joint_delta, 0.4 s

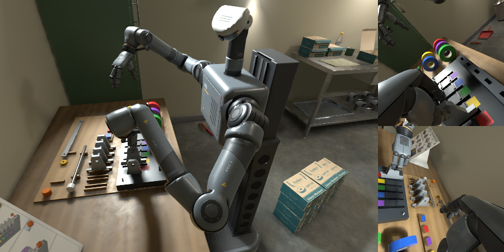R joints 10 79 23 127 101 -85 0, 462 -303 263, 0 0 -100, 75 66 0, 96, tips 17 -13 122, 29 106 123, 6 107 125, -13 41 67. L joints 39 50 -27 128 89 -81 -24, 450 50 134, 4 -4 -100, 5 100 -4, 5, tips 17 -37 123, 25 -58 125, 6 -58 124, -13 -40 59. Torso joints 616. Base. Camera 394 717 673, -20 -80 -56, -97 23 2

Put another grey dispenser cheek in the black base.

R500500499500500500500500t500500500i500500500m500500500r500499500 L495500498503498502500495t502480492i499511496m500510495r500499499 B500500500
